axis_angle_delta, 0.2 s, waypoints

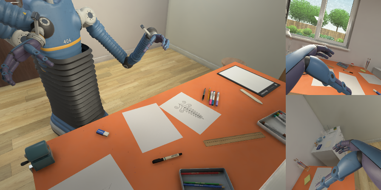R 571 -453 360, 86 -33 -38, -42 -89 -16, 116, tips 15 -27 139, 23 111 142, 6 111 142, -11 111 137. L 690 191 257, 23 -92 -33, -90 -8 -43, 116, tips 15 27 139, 23 -111 142, 6 -111 142, -11 -111 137. Camera 1174 -668 662, -43 66 -61, 83 55 2

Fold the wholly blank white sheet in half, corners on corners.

right position: 0.7 0.1 0.4; rotation: 0.53 -0.81 -0.24 4.1
left position: 0.0 0.0 0.0; rotation: -0.46 -0.89 0.01 0.1
